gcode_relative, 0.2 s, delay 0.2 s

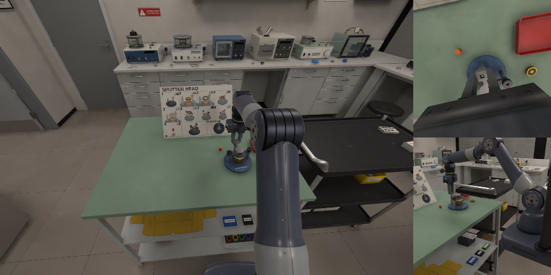R 645 36 109, 0 -1 -100, 25 -97 1, 23. Base. Head 3 40. Camera 27 157 649, 76 3 -65, 4 -100 0

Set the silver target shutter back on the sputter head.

G91 G1 X-0.1 Y0.4 Z0.5 A0.0 B0.0 C0.0 S15.3
